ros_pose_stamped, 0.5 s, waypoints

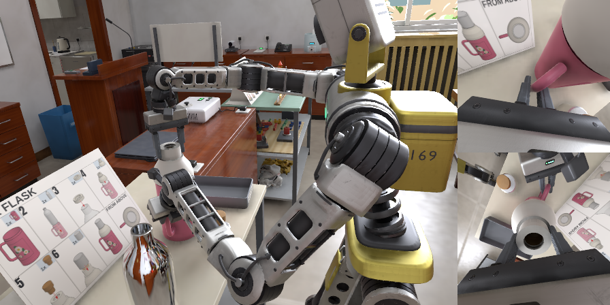R 536 -88 1058, 0 0 -100, 72 69 0, 59. L 531 6 891, 44 -42 -79, -69 -72 0, 14. Base. Camera 126 748 1441, 25 -88 -40, -97 -25 -6
right_pose: {position: {x: 0.5357, y: -0.0880, z: 1.0584}, orientation: {x: 0.393, y: 0.920, z: 0.002, w: 0.000}}
right_gripper: {position: 0.0594}
left_pose: {position: {x: 0.5309, y: 0.0062, z: 0.8915}, orientation: {x: 0.879, y: -0.351, z: 0.299, w: 0.121}}
left_gripper: {position: 0.0136}
base: {forward: 0.0000, left: 0.0000, turn_left: 0.000}

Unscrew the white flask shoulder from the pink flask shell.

right_pose: {position: {x: 0.5352, y: -0.0881, z: 1.0587}, orientation: {x: -0.046, y: 0.999, z: 0.004, w: -0.003}}
right_gripper: {position: 0.0724}
left_pose: {position: {x: 0.5308, y: 0.0065, z: 0.8913}, orientation: {x: 0.878, y: -0.352, z: 0.301, w: 0.120}}
left_gripper: {position: 0.0005}
